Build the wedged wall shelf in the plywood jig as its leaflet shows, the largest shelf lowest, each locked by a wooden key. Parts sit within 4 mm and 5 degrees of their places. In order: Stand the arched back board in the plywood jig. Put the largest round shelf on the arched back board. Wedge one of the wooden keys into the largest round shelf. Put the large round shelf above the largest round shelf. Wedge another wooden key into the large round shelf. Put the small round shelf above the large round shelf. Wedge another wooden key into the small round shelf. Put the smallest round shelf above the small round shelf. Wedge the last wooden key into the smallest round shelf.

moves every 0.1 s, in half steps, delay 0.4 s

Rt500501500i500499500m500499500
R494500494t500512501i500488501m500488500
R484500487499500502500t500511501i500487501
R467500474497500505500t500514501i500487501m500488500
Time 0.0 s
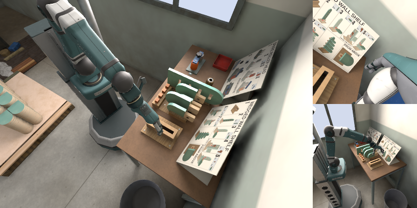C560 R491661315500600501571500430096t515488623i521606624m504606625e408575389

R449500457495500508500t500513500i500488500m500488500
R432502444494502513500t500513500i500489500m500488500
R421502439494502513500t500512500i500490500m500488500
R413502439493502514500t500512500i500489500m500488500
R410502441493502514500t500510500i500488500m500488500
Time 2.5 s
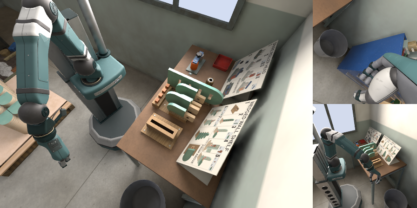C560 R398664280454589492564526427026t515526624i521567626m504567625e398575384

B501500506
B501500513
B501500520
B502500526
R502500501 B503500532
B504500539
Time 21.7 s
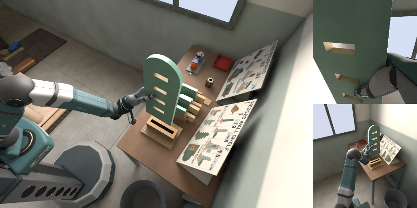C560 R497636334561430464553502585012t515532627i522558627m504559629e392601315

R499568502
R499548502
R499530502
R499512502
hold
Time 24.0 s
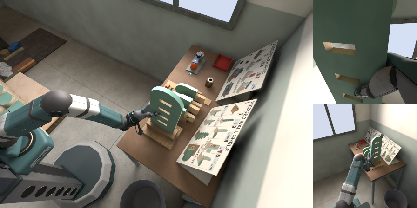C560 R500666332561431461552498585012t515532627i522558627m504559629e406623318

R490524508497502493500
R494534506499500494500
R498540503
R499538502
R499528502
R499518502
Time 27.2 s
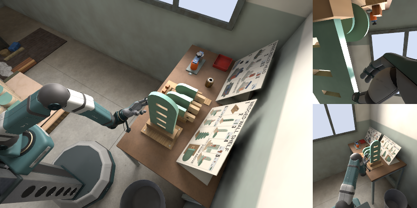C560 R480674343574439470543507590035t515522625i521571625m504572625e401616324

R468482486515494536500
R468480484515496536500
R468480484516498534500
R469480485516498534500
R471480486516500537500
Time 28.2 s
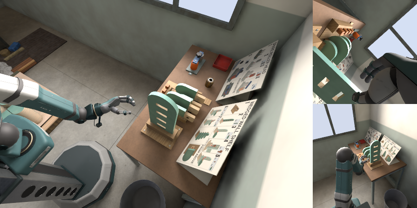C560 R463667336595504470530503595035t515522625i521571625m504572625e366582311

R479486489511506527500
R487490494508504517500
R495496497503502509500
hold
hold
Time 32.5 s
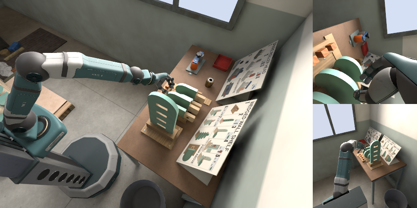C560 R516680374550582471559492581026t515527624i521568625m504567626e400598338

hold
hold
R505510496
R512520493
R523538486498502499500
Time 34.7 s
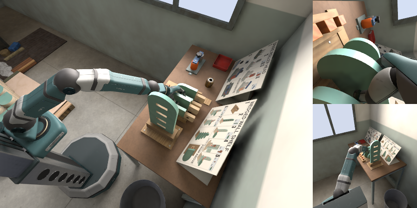C560 R531701367548582468563494578025t515527624i521567625m504567626e415617338

Rt501523494i499488498m500489497
Rt502528491
Rt501528491m500490496
hold
Rt500526491
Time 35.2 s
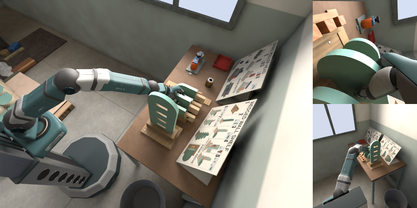C560 R531701367548582468563494578014t515532626i522559627m504562627e415617338

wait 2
R501486498
R501470498
R501446498
R497426501
R493406503
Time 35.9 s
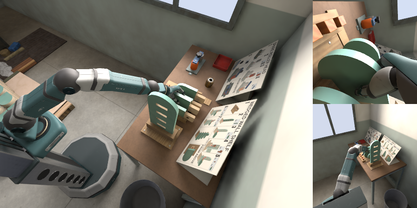C560 R530701368548582468563494578013t514534626i522560628m503563628e415617338

R487398506500498500500
R480396509496494499500
R475404512490490501500
R467430514484484502500
R461458515477478502500
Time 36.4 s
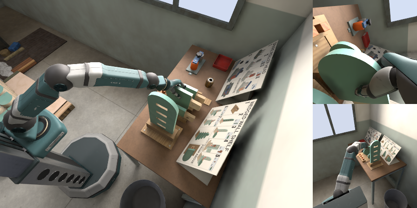C560 R530684368548582468562494578013t514534626i522560628m503563628e411610337

R458480513472474503500
R458488513472472503500
R458492513472472503500
R457492515473472504500
R458492513473472504500
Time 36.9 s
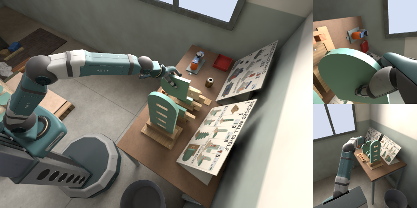C560 R522666371552578465551505586013t514534626i522561628m503563628e402600337

R458490513475470502500
R458492513475470502500
R458490513475470502500
R457492510475470502500
R456492509476468501500
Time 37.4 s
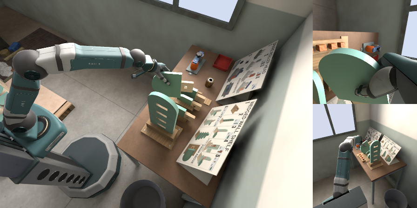C560 R511664375560570461527528592013t514534626i522561628m503563628e396595338

R456492505477468499500
R453496498477470499500
R452500490478470497500
R449504483478468497500
R445508474478468493500
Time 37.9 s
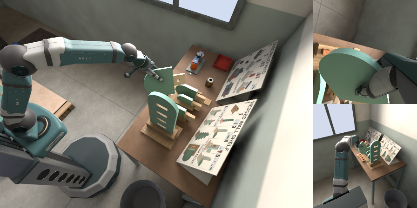C560 R499662378571561466498551586013t515534626i522561628m503563628e387589338

R442514465479468491500
R440518453479470489500
R439520451479470489500
R437520450479470489500
R437520450477470487500
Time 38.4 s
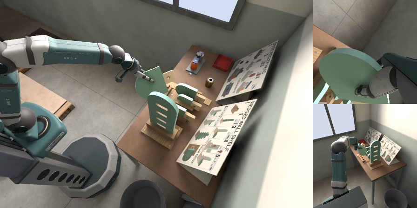C560 R486663374583551477478567571013t515534626i522561628m503563628e376582333

R437520447477470487500
R438520445476472489500
R438520445476472489500
R440520449476474489500
R452516457482480491500
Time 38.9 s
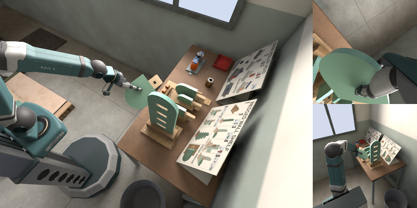C560 R472668363592539491470581551013t515534626i522561628m503563628e365577327

R467510469487486494500
R485504483492494497500
hold
hold
hold
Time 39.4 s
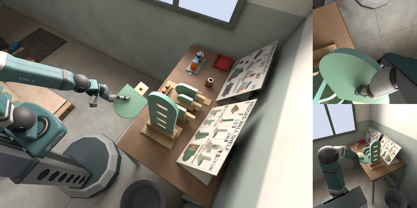C560 R456673351595530506470592526013t515534626i522561628m503563628e350574321

hold
hold
hold
R499498497
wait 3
B496500500
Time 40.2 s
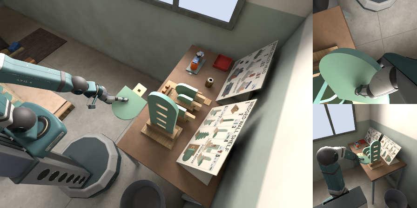C560 R456673350595530506470592525013t515534626i522561628m503563628e350574321

B484500500
R499498497 B467500501
B454500502
B450500502
B455500501
B467500501
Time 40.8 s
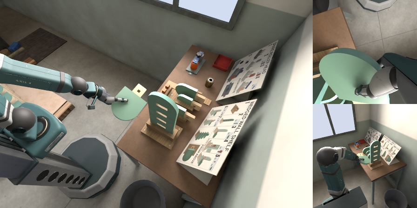C560 R454673347595530506469592525013t515534626i522561628m503563628e347574315

B484500501
hold
hold
hold
hold
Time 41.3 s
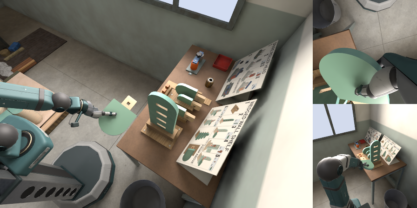C560 R442673328595530507470592525013t515534626i522561628m503563628e336574299

hold
hold
hold
R504510493498500496500
R513524484497498491500
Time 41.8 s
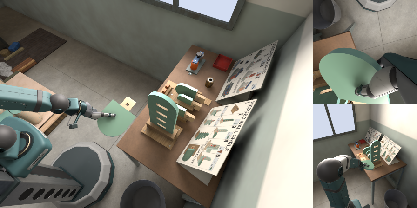C560 R442673329595530507470592525013t515534626i522561628m503563628e336574299

R525546469495498482500
R534564455492498476500
R540578445489498473500
R545582441487498472500
R554574440488502475500
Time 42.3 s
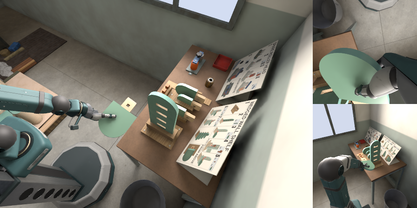C560 R444675328596527507472593524013t515534626i522561628m503563628e339574300

R563562441489506481500
R569546445493508488500
R574532448497510493500
R574520453498510496500
R568516458498510499500
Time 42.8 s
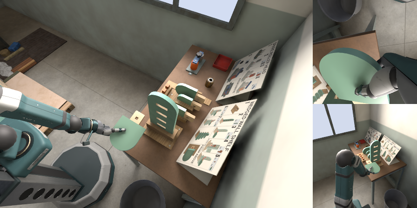C560 R457695314600505506495599514013t515535626i522561628m503563628e371585303

R550510475
R530504494
R517500504500500500500
R510498507
hold
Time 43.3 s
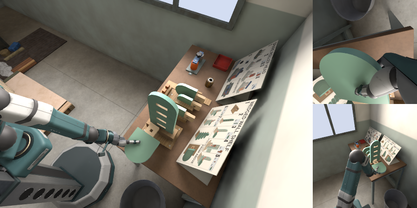C560 R473702303600500499500599511013t515535626i522561628m503563628e383592301

hold
hold
hold
hold
R499498502
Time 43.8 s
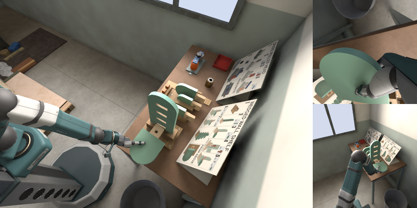C560 R478702303600501499499599512013t515535626i522561628m503563628e385594301

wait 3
R503498502
R506500506498498499500
R507500507
R509500508
R507498507500498500500
R505498508
R502498504
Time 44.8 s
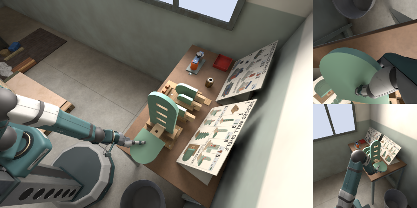C560 R479702304600501500499599511013t515535626i522561628m503563628e386595301

hold
hold
hold
R504494501
R512492503
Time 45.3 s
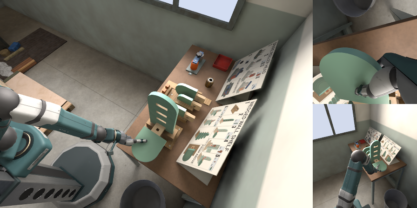C560 R480702305600501501499599511013t515535626i522561628m503563628e386595302

R518492512500498500500
R519496522500496500500
R520498532500494500500
R520498535500494500500
R521498533500494500500
R519498529
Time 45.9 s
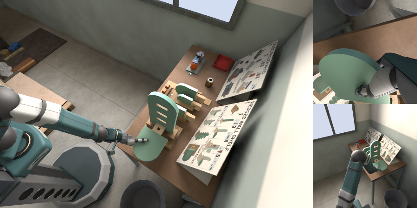C560 R483701307600501502499599511013t514535626i522561628m503563628e386596302

R514498526500496500500
R509498520
R505496510501498498500
hold
hold
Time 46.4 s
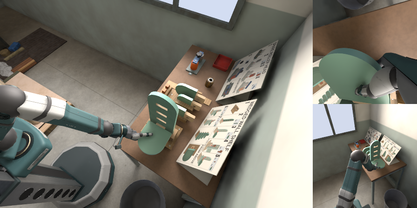C560 R488701315600502506498599511013t514535626i522561628m503563628e388598305

R502500504500500500500t498504498i499490497m501491496
Rt499501499i500497499m500497499
R502502504t500499500i500501500m500501500
R499502504t501499500i500505500m500505500
R498502503t501497500i499506500m500506500
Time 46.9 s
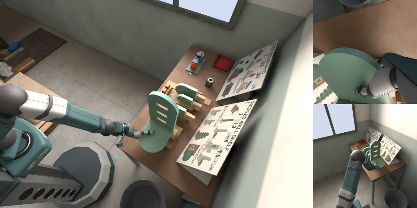C560 R489701316600501507498599511013t515535626i522561628m503563628e389598306

R492502505t501487499i499514497m500513498
R477504514500496500500i499514497m500512498
R460502524500494500500t500492498i499507497m501504498
R441500536500492500500i500500499m501498499
R429498542500490500500t500500499
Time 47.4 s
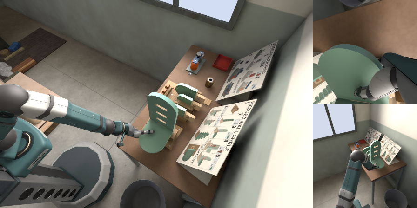C560 R489702317600501507498599511025t515528626i522568627m503570627e389598306

R423494538505494503500i500497501
R423488526510500507500m500499500
R433480504517510511500m500499500
R448474485521520516500
R456470476524524518500
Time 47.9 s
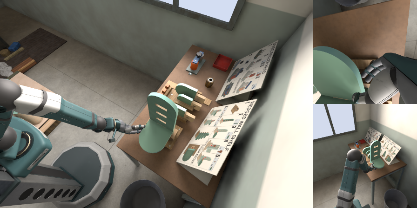C560 R476702325599502514497599511038t515521624i521574625m504574625e384595309

R458468473525526516500
R461468472523528515500
R462470470522528517500
R461470472522530517500
R461468472523530515500
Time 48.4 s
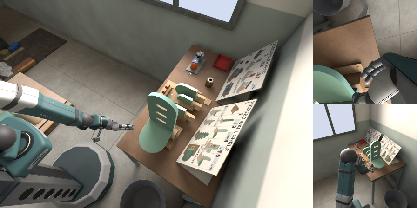C560 R460696323599512501488595530037t515521624i521572626m504573625e371585307

R461470472522530514500
R464470472521530516500
R464470472521530516500
R464470472519532515500
R465470470520532513500
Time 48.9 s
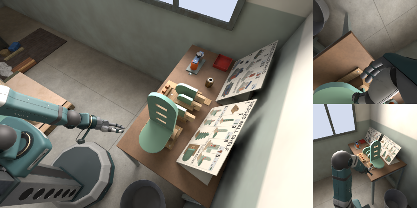C560 R449689315594528480487584552037t515521624i521572626m504572625e356578302

R465472470520532513500
R465472470517532514500
R468472472517532514500
R472476477514528512500
R479482481512522508500
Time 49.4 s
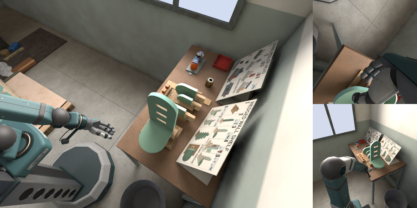C560 R438681307579546460495570571037t515521624i521572626m504572625e337574298

R489490488507512504500
hold
hold
R501502498500500500500
hold
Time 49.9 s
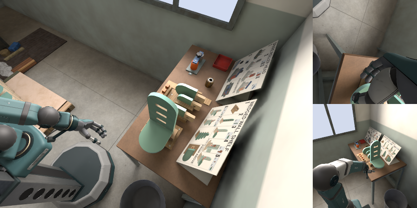C560 R431676301566557451506562579037t515521624i521572626m504572625e328574296

Rt500497501i499505501m500496498
Rt500487502i498516502m500483487
Rt500476501i496526500m501475471
Rt500472498i495527497m502476456
Rt500479497i496518496m502487466
Rt500488497m501496482
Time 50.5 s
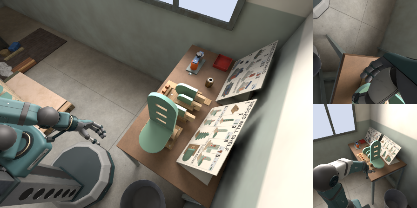C560 R431676301565557450506562579040t515517625i520578627m504567622e328574296

Rm500499494
Rm500500495
hold
B503500500
B508500500
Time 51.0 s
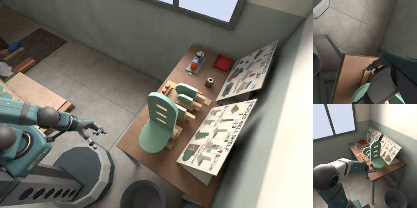C560 R431676301565557450506562579071t515488623i515605624m506543578e328574296

B515500500
B521500499
B528500499
B534500499
B539500499
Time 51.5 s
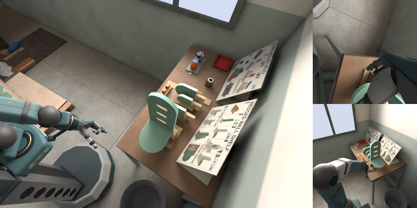C560 R432676304565557450506562579072t515488623i515605624m506543574e329574299

B544500499
B549500499
B554500498
B559500498
B563500498
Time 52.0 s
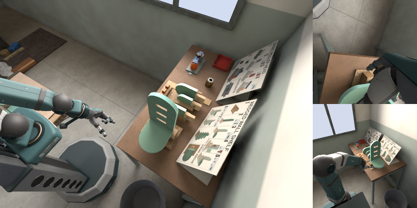C560 R441676317565557450506562579072t515488623i515605624m506543574e336574310

B566500498
B569500498
B571500498
B574500498
B576500498
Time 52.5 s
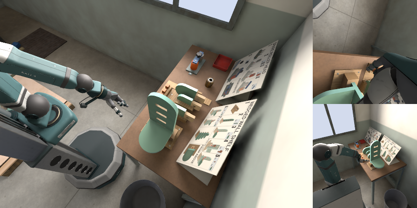C560 R458676345565557450507562579072t515488623i515605624m506543574e355574341

B577500498
B577500498
B577500498
B576500498
B575500498
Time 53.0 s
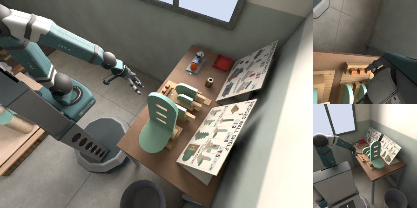C560 R479676377564557449507562578072t515488623i515605624m506543574e376574373

B573500498
B571500498
B569500498
B565500498
B561500498
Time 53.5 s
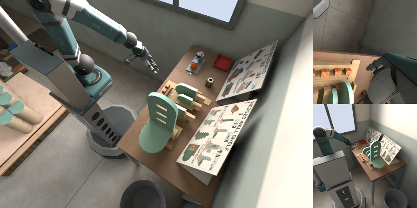C560 R500676409564557449508562578072t515488623i515605624m506543574e397574407

B557500499
B554500499
B549500499
B544500499
B538500499
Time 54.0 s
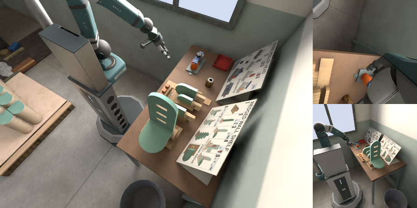C560 R518676437564557448508562578072t515488623i515605624m506543574e415574435

B532500499
B526500499
B520500499
B514500500
B507500500
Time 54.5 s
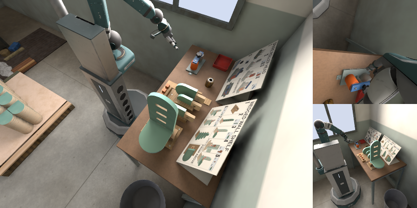C560 R530676455564557448508562578072t515488623i515605624m506543574e427574453

hold
R498498499
hold
hold
hold
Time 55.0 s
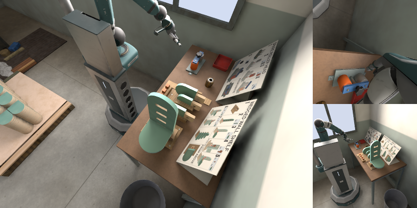C560 R534676460563557448509562578072t515488623i515605624m506543574e430574459

hold
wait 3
R496502488504508501500t500514502i500493502
R491504477506518502500t500517502i500489502
R485506464511526502500t500516501i500489501
R483508456512532503500t500511500i500488500
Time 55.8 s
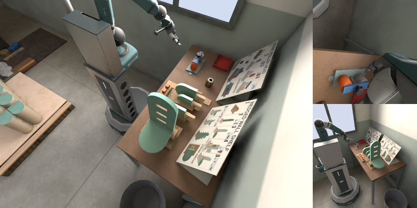C560 R534676460564557448508562578072t515488623i515605624m506543574e430574459

R484508451512536503500t500511500i500490500
R483508449513536502500t500513500i500489500
R483508449513538502500t500512500i500489500
R482508450513536502500t500510500i500490500
R483510449512536500500i500489500
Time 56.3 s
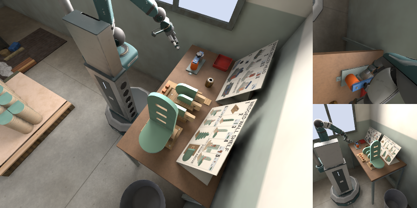C560 R530678452551563441524555580045t515507625i515590626m506543574e429574459

R483510449513536499500t501508498i501490498m500500499
R483508449513538499500t500502500i500495500m500501500
R483508449513536499500t501512497i501487497m500500499
R482508450511536498500t500498501i499502501m500500501
R481508449510536495500i499502500
